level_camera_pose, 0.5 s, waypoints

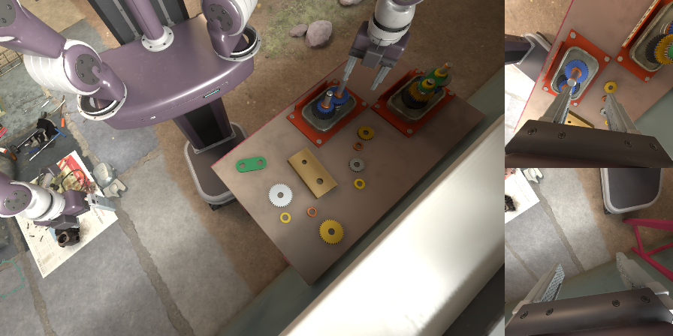R -486 591 89, 0 100 0, 91 0 42, 94. L 230 471 395, 0 100 -1, 88 -1 -47, 59. Base. Camera 1453, -8 94 34, 100 8 0
R379648272500600500591500542094 L558618349500600499588499453059 B500500500

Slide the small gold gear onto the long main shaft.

L571636333500600499590500456059
